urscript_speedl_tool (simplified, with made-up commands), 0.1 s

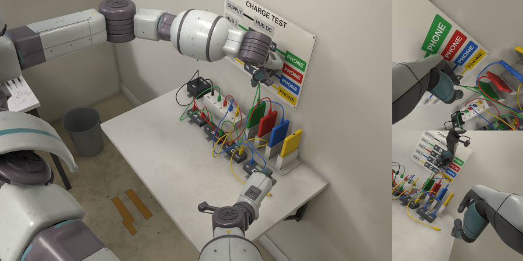R 200 931 622, 36 82 45, 51 -57 64, 11, tips 24 36 133, 26 80 135, 9 54 93. L 222 805 1001, -23 93 30, -80 0 -60, 6, tips 21 -39 153, 24 -77 155, 8 -55 93. Base. Camera 1882, 0 73 69, 100 0 0

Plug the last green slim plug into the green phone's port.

right: speedl(in_tool([0.000, 0.000, 0.000, 0.00, 0.00, 0.00]), a=5)
right: rq_move(232)
right: set_thumb([0.000, 0.000, 0.000])
right: set_index([0.000, 0.000, 0.000])
right: set_middle([0.000, 0.000, 0.000])
left: speedl(in_tool([0.015, 0.000, 0.116, 0.00, 0.00, 0.00]), a=5)
left: rq_move(240)
left: set_thumb([0.000, 0.000, 0.000])
left: set_index([0.000, 0.000, 0.000])
left: set_middle([0.000, 0.000, 0.000])
set_base([0.000, 0.000, 0.00])
